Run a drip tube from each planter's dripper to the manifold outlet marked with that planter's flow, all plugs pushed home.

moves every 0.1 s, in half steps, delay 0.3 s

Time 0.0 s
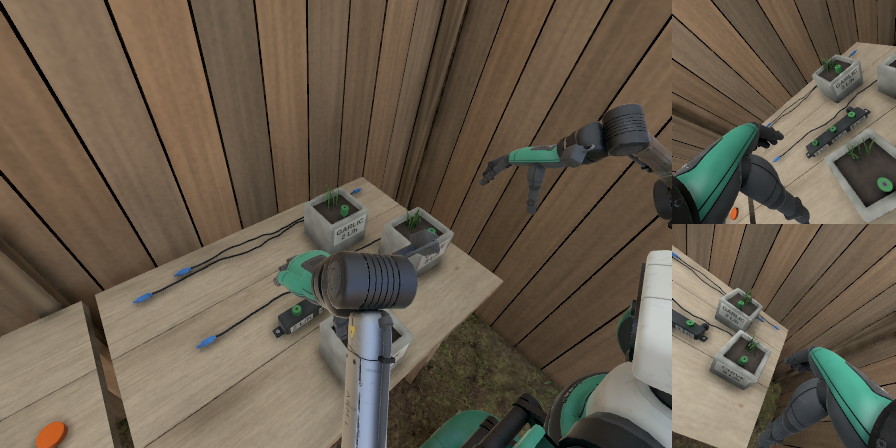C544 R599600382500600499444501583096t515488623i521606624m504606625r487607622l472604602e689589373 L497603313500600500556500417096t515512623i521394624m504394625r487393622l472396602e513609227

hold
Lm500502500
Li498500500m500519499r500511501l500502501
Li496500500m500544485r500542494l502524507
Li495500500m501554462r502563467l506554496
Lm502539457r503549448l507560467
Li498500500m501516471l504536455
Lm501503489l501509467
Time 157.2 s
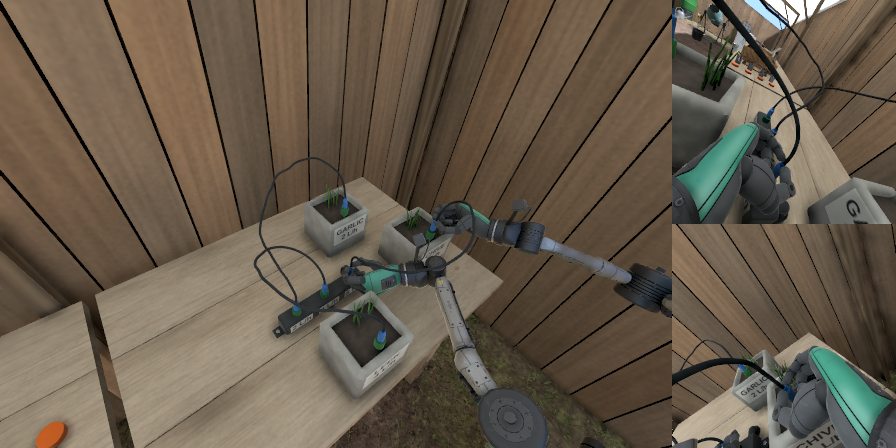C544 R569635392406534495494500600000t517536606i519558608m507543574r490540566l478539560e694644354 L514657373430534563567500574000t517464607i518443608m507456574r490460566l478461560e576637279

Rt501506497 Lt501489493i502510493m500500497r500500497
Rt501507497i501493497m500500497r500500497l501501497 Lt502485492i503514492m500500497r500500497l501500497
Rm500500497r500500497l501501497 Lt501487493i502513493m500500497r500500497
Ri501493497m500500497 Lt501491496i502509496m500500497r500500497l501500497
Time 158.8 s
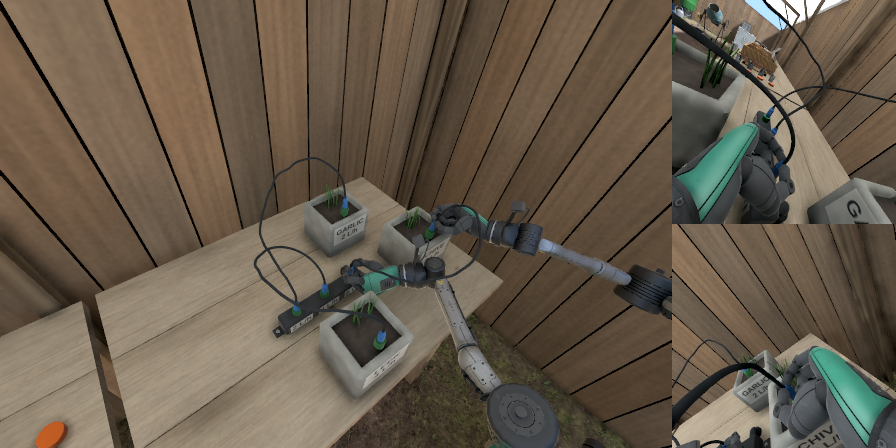C544 R568635392406533495494499600000t518537605i520554607m507545563r490542556l478541551e693645353 L514657373430533563567500574000t518463605i519446607m507455562r490458557l478459551e577635280

hold
hold
hold
hold
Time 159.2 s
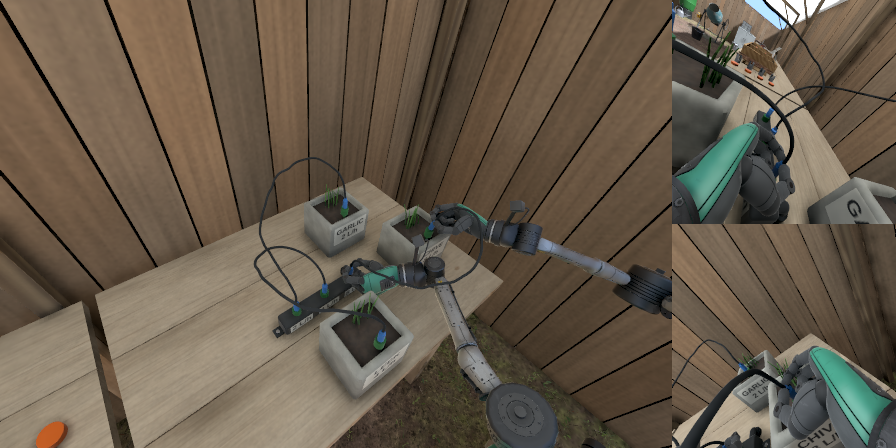C544 R567635392406533495494499600000t518537605i520554607m507545563r490543555l478541551e693645353 L514658373430533563567500574000t518463604i519447606m507455562r490457556l478458551e577635280

hold
hold
hold
hold
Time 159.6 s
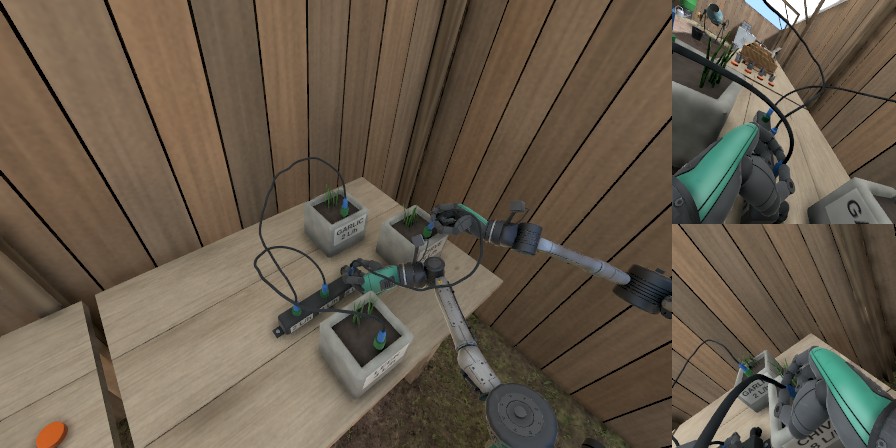C544 R567635392406533495494499600000t517538605i520554607m507545563r490543555l478541551e693645353 L514658373430533563567500574000t518463604i519447606m507455562r490457556l478458551e577635280

hold
hold
hold
hold
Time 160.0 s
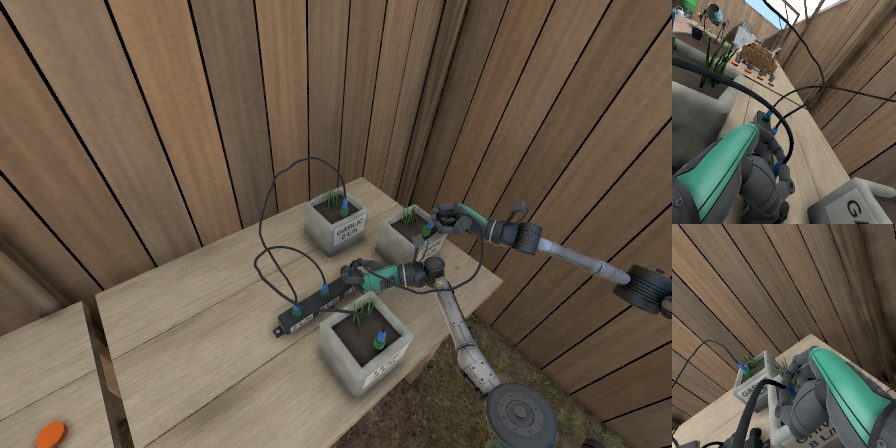C544 R568635393406533495494499600000t516538604i520554608m507545563r490543555l478541551e693645353 L514658373430533563567500574000t518463604i519447606m507455562r490457556l478458551e577635280

hold
Rt504514492i503482489
R503522495
R504514493498500499500
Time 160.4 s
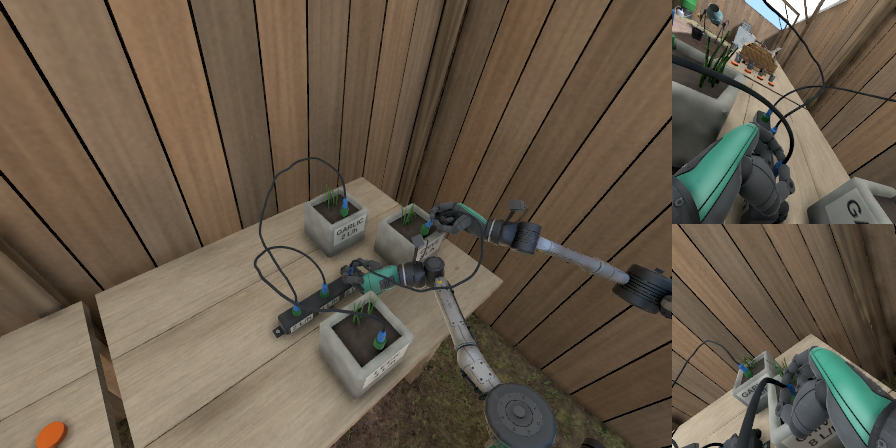C544 R567635393406533495494499600000t516540605i520556609m507545563r490543555l478541551e693644353 L514658373430533563567500574000t518463604i519447606m507455562r490457556l478458551e577635280

R505510491500500500500t504512493i503483489r500499501l500500501
R505506491t503502499i501493494m500499504r500499502l500500503
R503504490t502491501i499505497m500498508r500499505l501498507
R502504492t501486502i498510498m500500506r500498506l501498505
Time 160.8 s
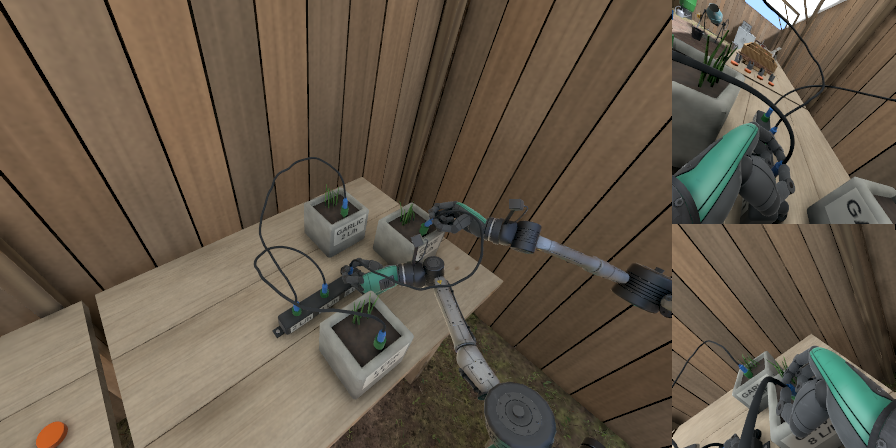C544 R567634393406533495494498600000t516541605i519557609m507545563r490543556l478542551e693644353 L514658373430533563567500574000t518463604i519447606m507455562r490457556l478458551e577635280

R512504495t501486502i499507498m499500506r500499504
R529502502t500493501i499504498m499500505l500500502
R541500504r500500502
R545492502i500499500l500500502
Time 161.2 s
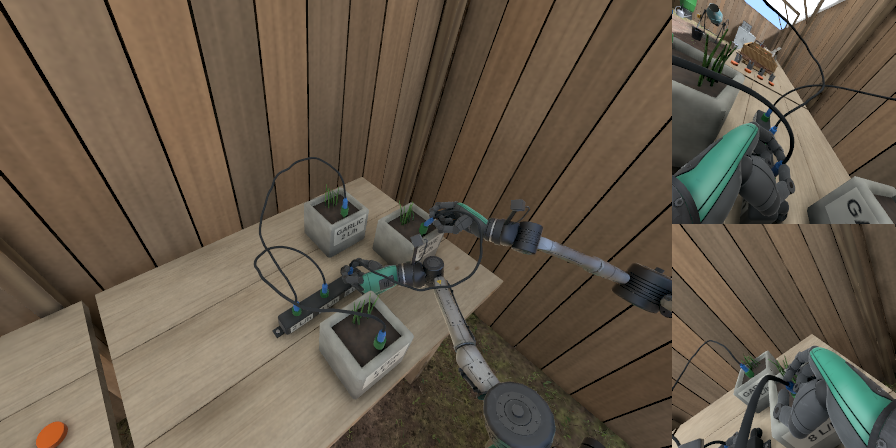C544 R568634392406533495494498600013t517528607i517569609m506544571r490541562l478539557e694644353 L514658373430534563567500574000t518463604i519447606m507455562r490457556l478458551e577635280

R548488497r500500502
R556482494i500498500r500500502
R557480492l501500501
R547486494i500499500r500499501
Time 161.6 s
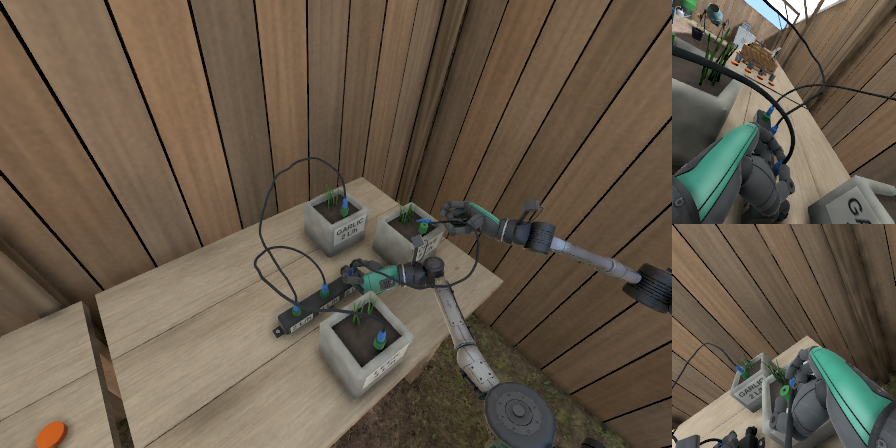C544 R577633392406533495494499600015t517526607i517569608m506543574r490541564l478539559e704644354 L514658373430534563567500574000t518463604i519447607m507455562r490457556l478458551e577635280

R530490496
R512496500
hold
hold
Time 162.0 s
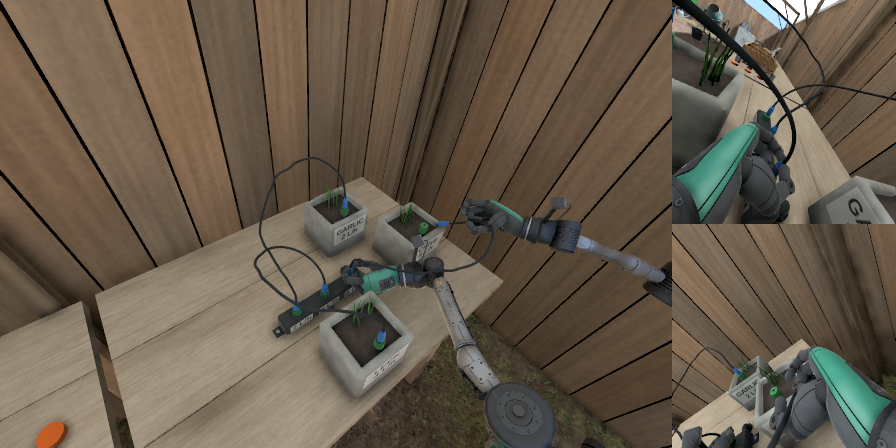C544 R589628390406533495494499600014t517526607i517568608m506543574r490540566l479539560e714641353 L514658373430534563567500574000t518463604i519447607m507455562r490457556l478458551e577635280

hold
hold
R495502504
hold
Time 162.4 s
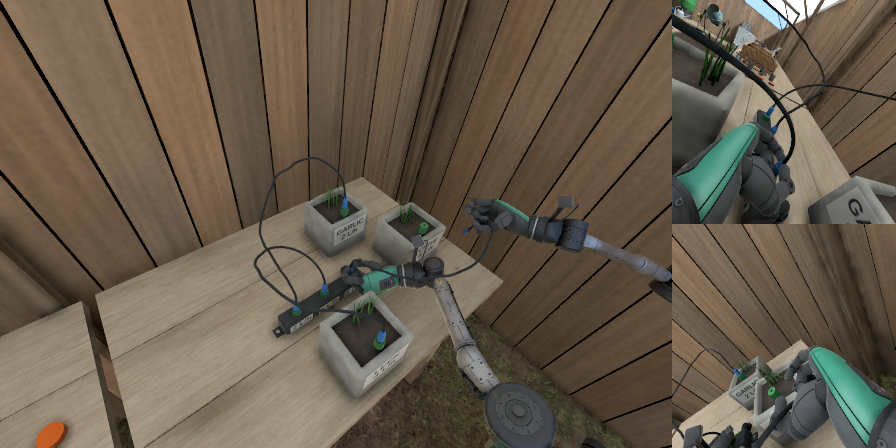C544 R589628390406533495494499600014t517526607i517568608m506543574r490540566l479539560e715640353 L514658373430534563567500574000t518463604i519447607m507455562r490457556l478458551e577635280

R496504503
hold
hold
hold
